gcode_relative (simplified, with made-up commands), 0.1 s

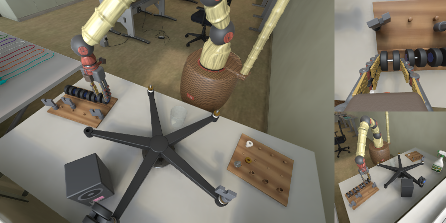R 662 -275 80, 0 0 -100, 45 -89 0, 49. Base. Camera 851 361 679, -48 -41 -78, -70 71 6

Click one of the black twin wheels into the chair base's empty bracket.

G91 G1 X-0.3 Y6.2 Z4.5 A0.4 B0.0 C0.5 S39.8
